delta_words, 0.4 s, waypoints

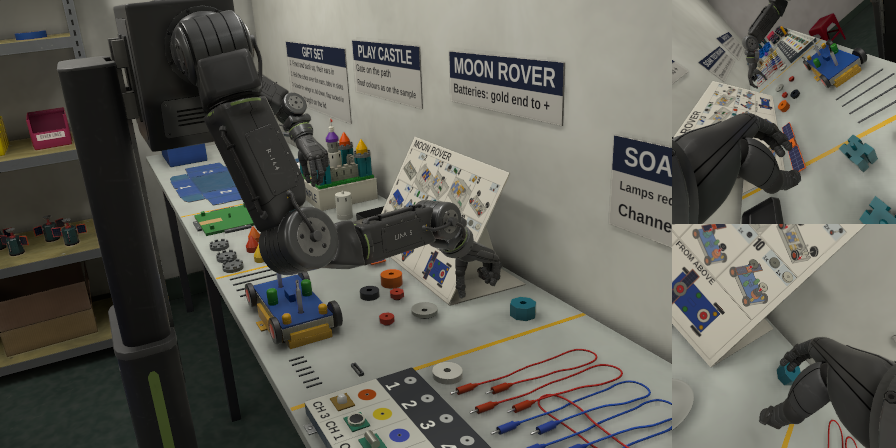R 223 573 1125, 4 100 3, 86 -5 52, 60, tips 13 3 105, 20 75 105, 5 76 105, -8 34 56, -18 33 50. L -107 470 1608, 0 100 0, -53 0 85, 26, tips 12 -20 104, 20 -58 105, 5 -58 105, -8 -34 55, -18 -33 50. Base. Camera 1451, -3 35 94, 100 9 0

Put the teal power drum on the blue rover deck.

R right 94 down 24 away 8 tipnear 2 cw 9 tipleft 2 open 1t500500500i500500500m500500500r500500500l501499500 L right 0t500501500i500500500m500500500r500500500l500500500 B500500500
